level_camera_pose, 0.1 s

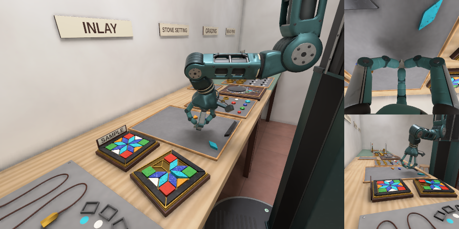R 84 311 566, -20 97 11, -90 -14 -41, 13, tips 0 -15 136, 13 8 137, -12 7 136. Base. Camera 352, -2 41 91, 100 5 0
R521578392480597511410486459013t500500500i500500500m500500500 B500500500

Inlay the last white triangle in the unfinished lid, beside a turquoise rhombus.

R519577389473596513407478470000t500505497i493496495m507496495
